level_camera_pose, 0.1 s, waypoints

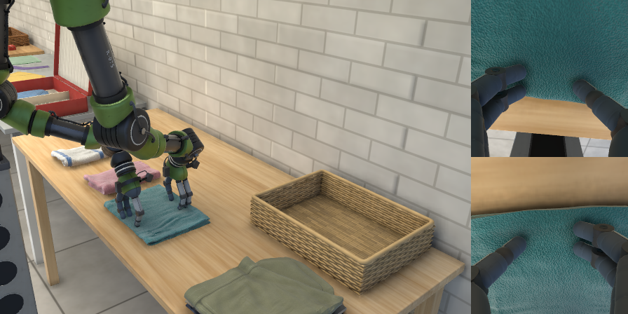R -178 755 1339, 0 100 0, 66 0 -75, 48, tips 0 -33 145, 12 32 146, -12 32 146. L -305 755 1229, 0 100 0, 65 0 -76, 48, tips 0 33 145, 12 -32 146, -12 -32 146. Base. Camera 777, 1 41 91, 100 -2 0
R456689585500600500566500425048t500500500i500500500m500500500 L424689557500600500565500424048t500500500i500500500m500500500 B500500500

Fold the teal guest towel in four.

B500499500
